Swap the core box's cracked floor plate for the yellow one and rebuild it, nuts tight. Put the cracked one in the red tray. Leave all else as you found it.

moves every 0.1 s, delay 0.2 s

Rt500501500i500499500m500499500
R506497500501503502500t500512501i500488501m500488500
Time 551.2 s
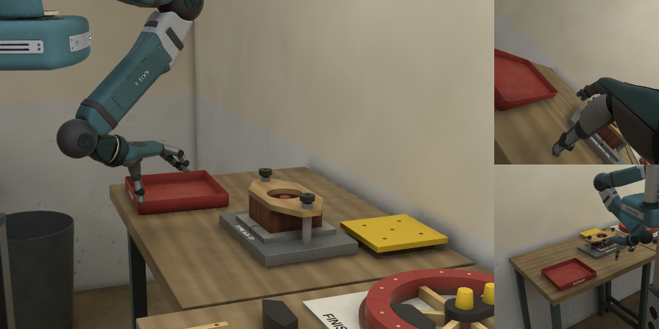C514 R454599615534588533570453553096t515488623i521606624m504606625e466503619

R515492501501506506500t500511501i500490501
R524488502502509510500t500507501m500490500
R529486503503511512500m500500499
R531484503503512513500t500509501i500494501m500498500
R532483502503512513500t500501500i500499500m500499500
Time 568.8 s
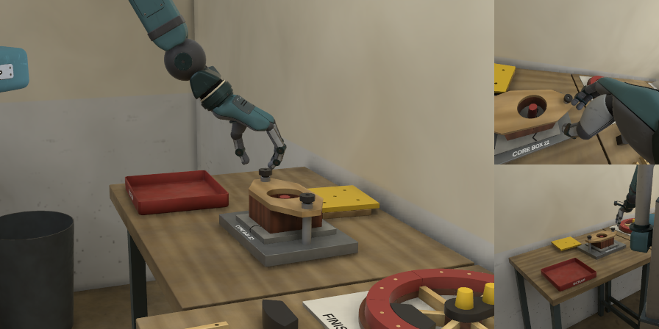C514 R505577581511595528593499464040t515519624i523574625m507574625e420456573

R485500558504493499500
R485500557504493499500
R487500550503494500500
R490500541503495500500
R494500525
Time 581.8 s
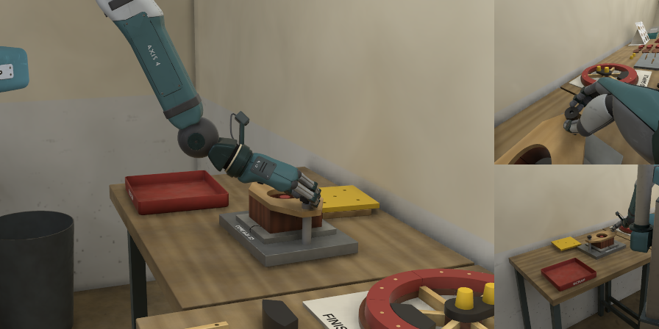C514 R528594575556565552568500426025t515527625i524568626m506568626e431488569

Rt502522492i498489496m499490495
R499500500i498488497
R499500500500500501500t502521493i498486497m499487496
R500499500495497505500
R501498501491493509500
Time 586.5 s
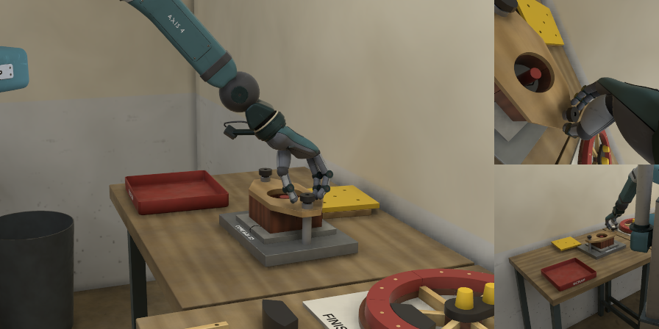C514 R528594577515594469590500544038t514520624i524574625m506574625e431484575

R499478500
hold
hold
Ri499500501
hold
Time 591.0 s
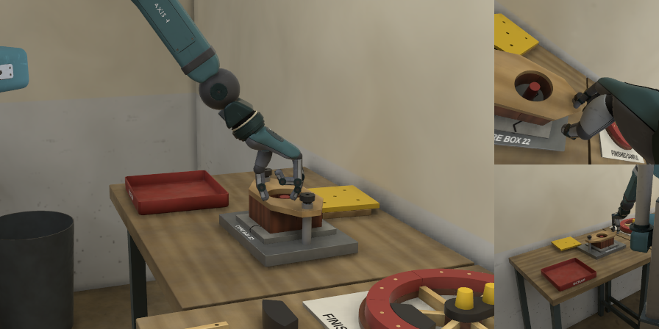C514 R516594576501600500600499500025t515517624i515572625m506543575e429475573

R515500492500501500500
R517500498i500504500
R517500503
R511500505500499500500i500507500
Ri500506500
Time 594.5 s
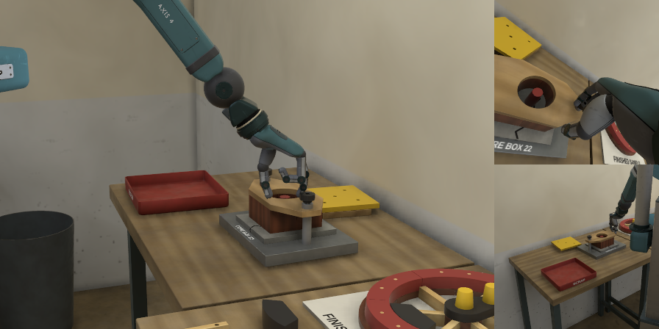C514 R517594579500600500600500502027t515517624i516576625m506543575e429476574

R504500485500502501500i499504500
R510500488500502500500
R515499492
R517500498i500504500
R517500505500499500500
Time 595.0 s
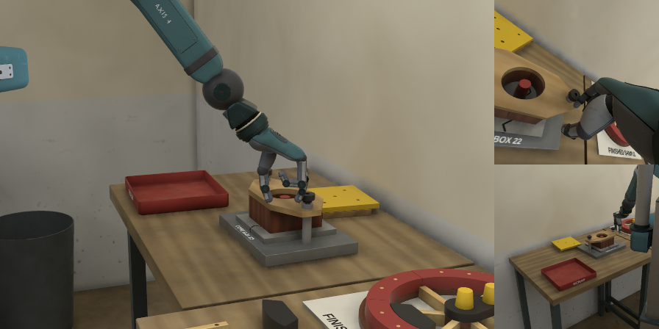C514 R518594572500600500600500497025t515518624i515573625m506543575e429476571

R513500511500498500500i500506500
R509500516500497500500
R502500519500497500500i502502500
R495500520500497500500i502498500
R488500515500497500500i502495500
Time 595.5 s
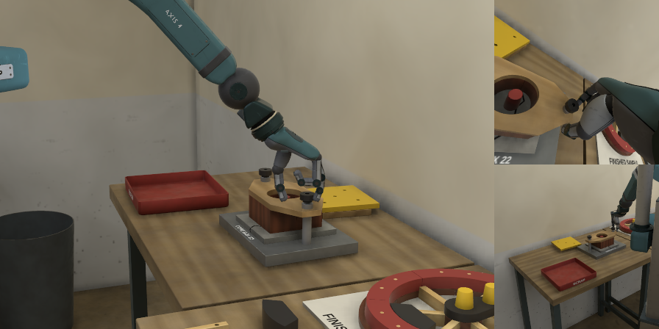C514 R525593575500600500600500499029t515518624i514581625m506543575e430482571

R483500509i502492500
R481500502i501490500
R481500496500501500500i500489500
R485500489i499490500
R491500484500503501500
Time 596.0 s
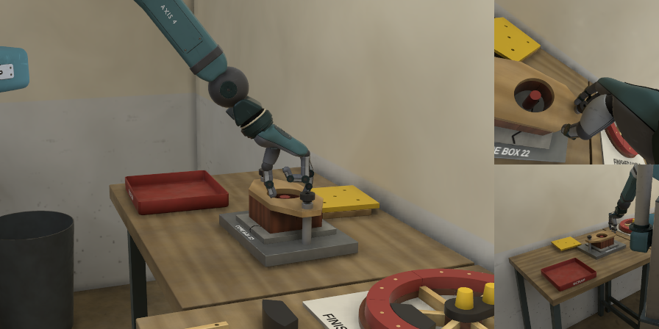C514 R519593580500600500600500502029t515517624i517579626m506543575e429477574

R498500485500503501500i499501500
R504500486i499503500
R510500489500502500500i499504500
R515499492
R517500498i500504500
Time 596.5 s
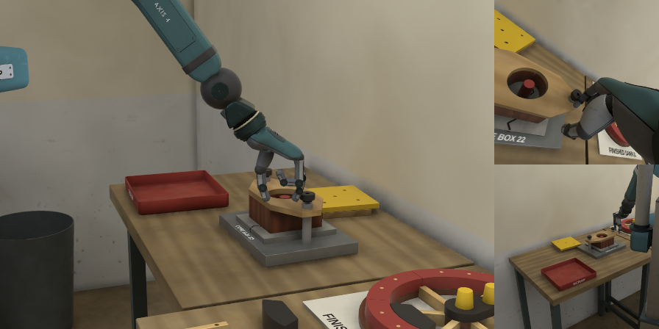C514 R517593573500600500600500498026t515517624i516573625m506543575e429475571

R518500504500499500500i500506500
R514500511500498500500i500506500
R509500515500497500500i500505500
R504500513
Ri502499500
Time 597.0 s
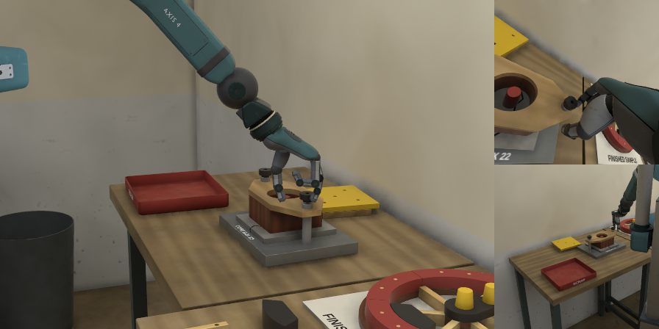C514 R525593573500600500600500498028t515518624i514579625m506543575e430481571

Ri502496501
Ri502495501
Ri502494500
R497500506500499500500i502493500
R494500512500498500500i501493499
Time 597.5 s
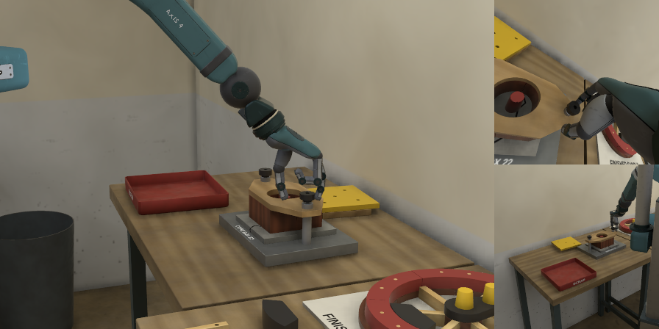C514 R525593575500600500600500499030t515517624i515581626m506543575e430482572

R490500514i501491499
R485500512500498500500i501489499
R481500505i501488499
R480500498i500488499
R483500492500501500500i499491499
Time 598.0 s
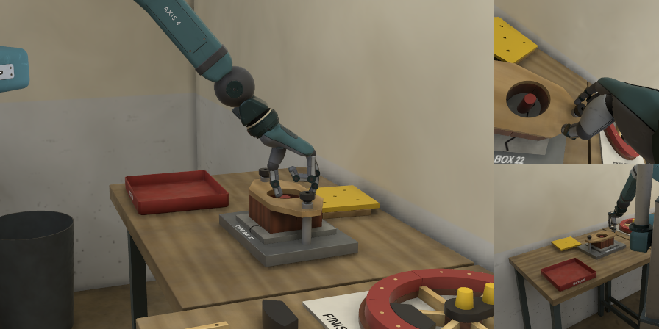C514 R522593580501600500600499502029t515517624i517580626m506543575e430479574

R489500488500502501500i499500500
R495500486500503501500i499505501
R501500485500503500500i499506501
R507500486500502500500
R513500490i500502500
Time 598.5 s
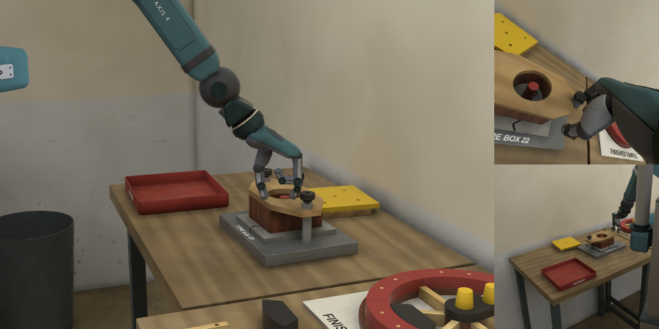C514 R516593575500600500600500499026t515517624i516573625m506543575e429474572

R516500495i500502500
R518500501i500505500
R516500508500499500500i500507500
R512500514500498500500i500507500
R505500519500497499500
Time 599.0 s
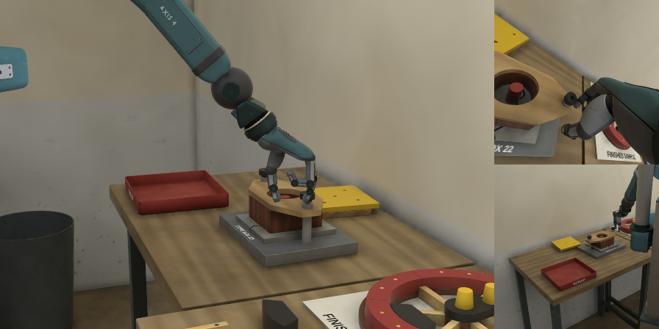C514 R522593572500600500600500497026t515518624i515573625m506543575e430479570

R498500521500497499500
R491499518500497500500i502497501
R486500512i502493501
R482500505i502490500
R481500500i501488500
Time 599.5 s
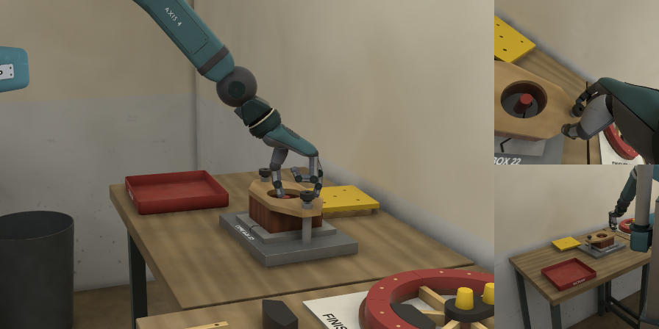C514 R523593579500600500600500501032t515517624i515585625m506543575e430480574

R483501493i500487499
R488500487500502500500i499491499
R495500484500503500500i499499500
R501500485500503500500i499503500
R508500487i499504500
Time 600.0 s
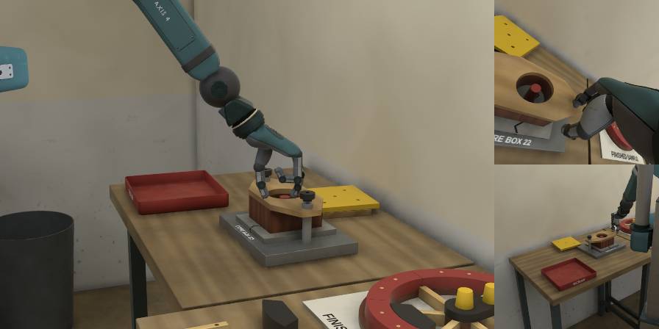C514 R516593577501600500600499500025t515517624i516572625m506543575e429475573

R512500490500501501500
R516499495i500504500
R518500501
R517500508500499499500i500507501
R511500514500498499500
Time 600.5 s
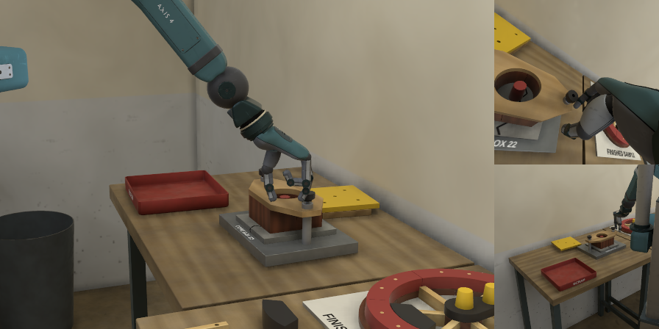C514 R521593571500600500600500497025t515518624i515573625m506543575e429477570

R503500517500497500500
R497500517500497500500
R491500515i501494500
R485500511500498500500i501493500
R482500505i500491500
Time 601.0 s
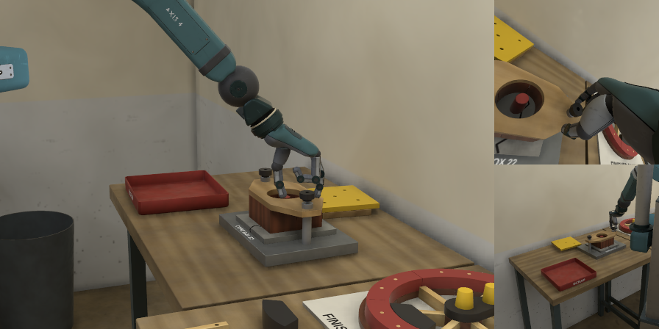C514 R524593578500600500600500501030t515518624i515583626m506543575e430481573

R482500498i500491499
R485500491500501500500i499495499
R489500487500502501500
R495500486500503501500i499502500
R501500485500503500500
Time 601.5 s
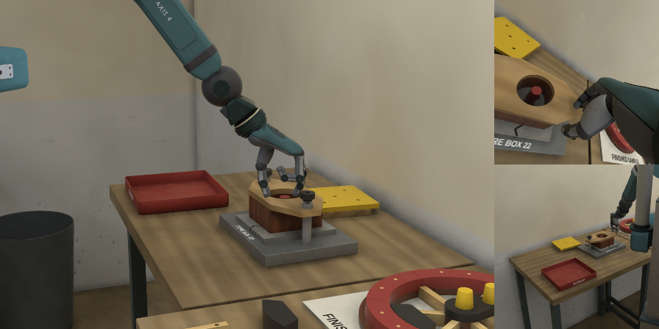C514 R516593578501600500600499501026t515517624i516573625m506543575e429475574

R508500487500502500500i500503500
R513500490500502500500
R516499495
R517500501500500500500i500503501
R515500508500498500500i500503501
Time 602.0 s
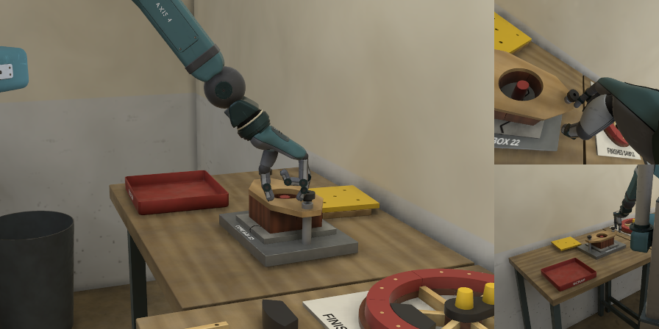C514 R519593572500600500600500497026t515517624i515574625m506543575e429476570

R510501514
R505500514500498500500
Ri502496500
Ri502494500
Ri501493500
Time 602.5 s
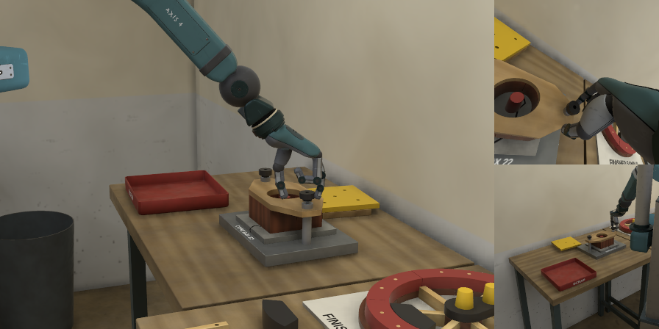C514 R525593576500600500600500499030t515517624i514581626m506543575e430481572

Ri501492499
R498500502i500491499
R496500507500498500500
R492500512i500490499
R486501512500498500500
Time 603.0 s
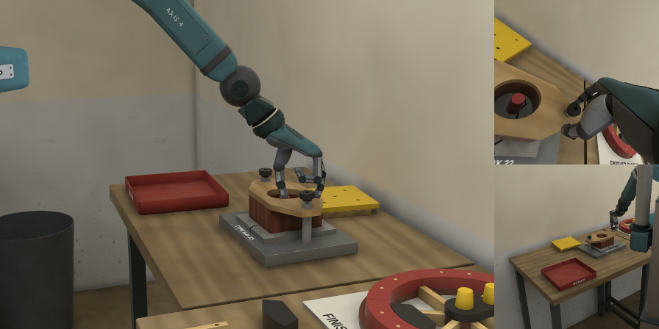C514 R525592576500600500600500499029t515517624i515580626m506543575e430481572

R482501507i501489499
R481501500i500490499
R483500494
R487500490500501501500i499503500
R492500487500502501500i499506501
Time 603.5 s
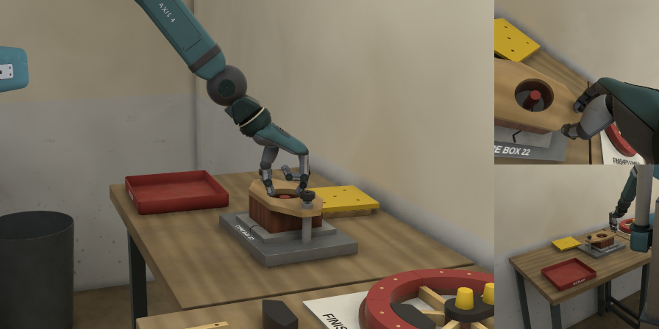C514 R518593580501600500600499502024t515517624i516570625m506543575e429477574

R498500485500503500500i499506501
R504500484500503500500
R511500488i500502500
R514500493
R516500499
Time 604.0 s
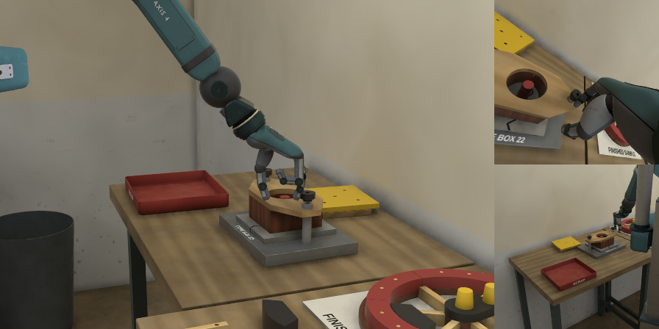C514 R517593573500600500600500498027t515518624i515575626m506543575e429474571

R517500504i500503500
R513500511500498500500
R508500516i501501500
R500500518500497500500
R493501517500497500500i502495500
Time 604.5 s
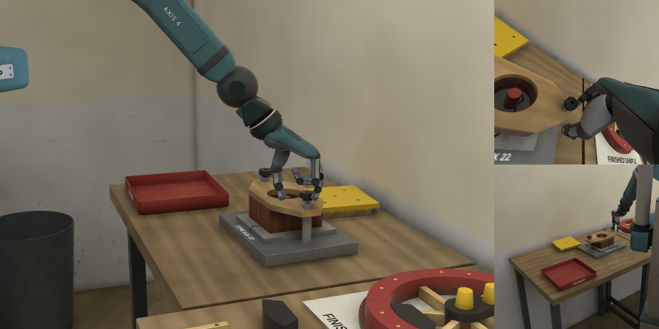C514 R525592574500600500600500499029t515518624i514581625m506543575e430480571

R487501513i501493500
R484501508500499500500i501491500
R482500501i500491499
R483499495i499494499
R487500490500502500500
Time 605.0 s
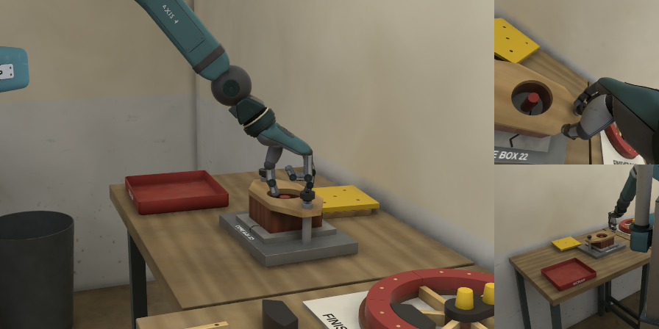C514 R520593580500600500600500502027t515517624i516576626m506543575e430478574

R492500487i499502500
R498500485500503501500i499503501
R504500485
R511500488500502500500i500502500
R515500492
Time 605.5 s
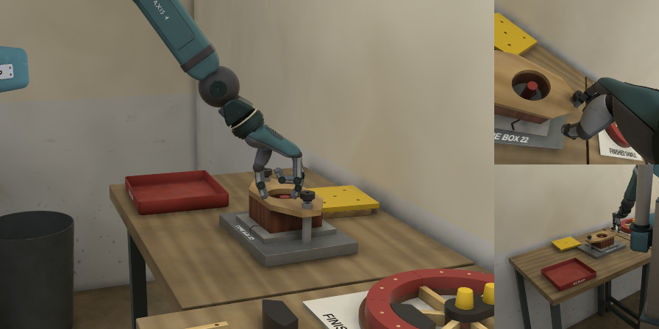C514 R516593574500600500600500499027t515517624i515575625m506543575e428474572

R516500498
R516500504500499500500
R513501511500498500500i500503501
R508500516500497500500
R500501518500497500500i502498500
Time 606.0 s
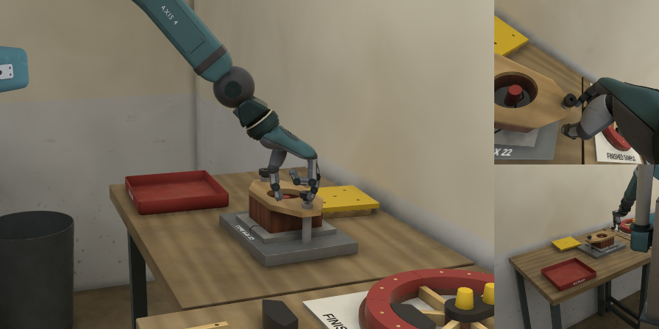C514 R523593572500600500600500498028t515517624i514578625m506543575e430479570

R494501517500497500500i502495500
R487501513i501493500
R483500508i500491500
R481500501i500491499
R483500495i499494499
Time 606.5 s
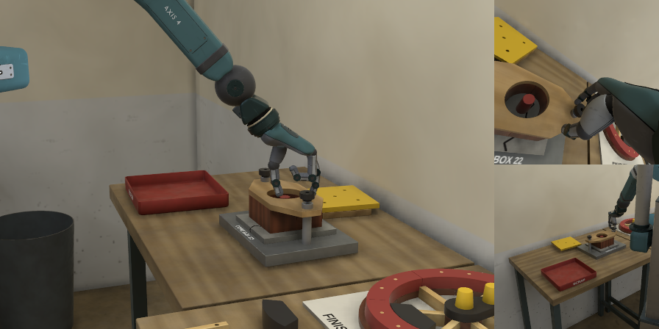C514 R522593580500600500600500502029t515517624i516581626m506543575e430479574

R487500490500501500500i499498499
R492500487500502500500i499502500
R498500485500503500500i500503500
R504500485500503501500
R511500488
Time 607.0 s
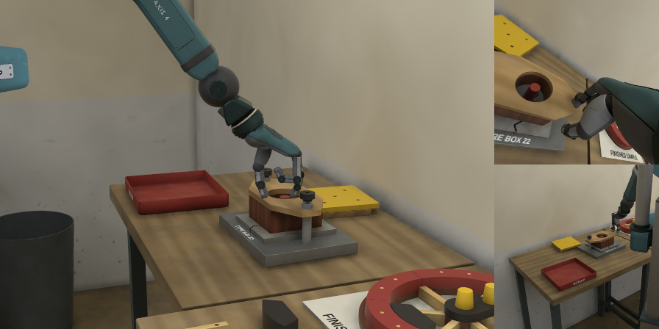C514 R515593576501600500600499500026t515517624i515574625m506543575e428474573

R515500492500501500500
R516500498i500502501
R517500505500499500500i500504501
R513501511500498500500
R508501516500497500500
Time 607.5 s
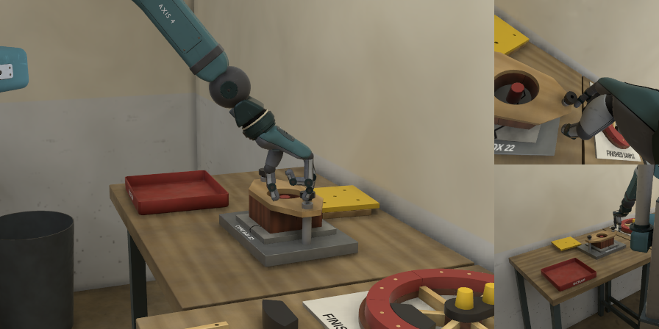C514 R522592572500600500600500497027t515517624i515575625m506543575e429478570

R500501518500497500500
R493500517500497500500i501495500
R487500513i501493500
R483500508i500491499
R481501501i500490499
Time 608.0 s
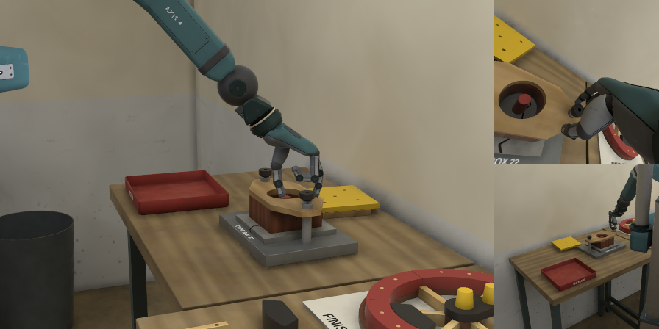C514 R524592579500600500600500501030t515517624i515583626m506543575e430480573

R483500495i499494499
R487500490500501500500
R492500487500502500500i500502500
R498500485500503500500i500503500
R505500485
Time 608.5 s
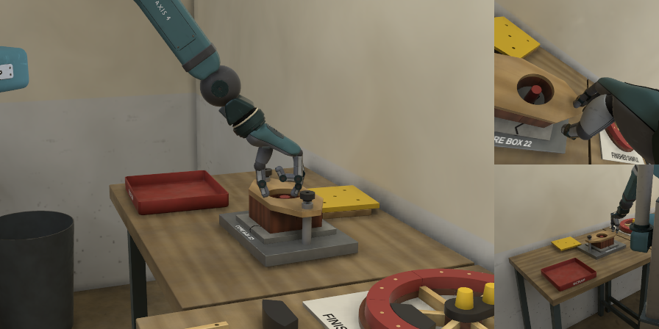C514 R516593578501600500600499501025t515517624i515573625m506543575e429474573

R511500488500502501500
R513500492
R510500496500501500500i500503501
hold
R501500500i500503501
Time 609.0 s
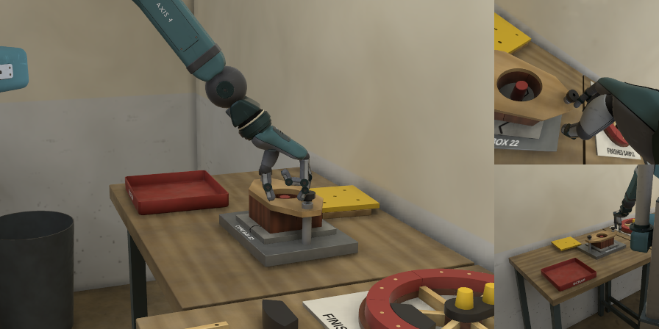C514 R519593572500600500600500497026t515517624i515574625m506543575e429476570

Ri500502500
hold
R503500502
R509500505500499500500
R512500508500498500500
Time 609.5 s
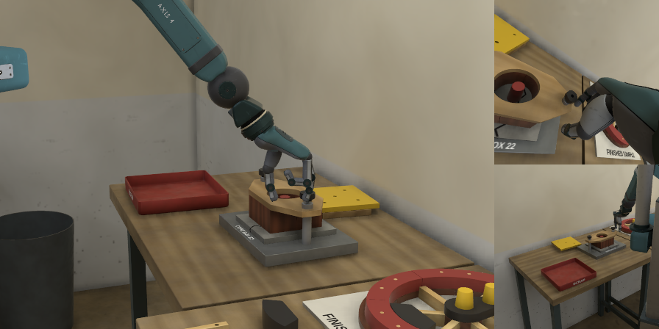C514 R520593571500600500600500497028t515518624i515578625m506543575e429477570

R511501513500498500500i501499500
R505500517500497500500i502497500
R498500518500497500500i502494500
R491500515500497500500i501492500
R485501510i501491500
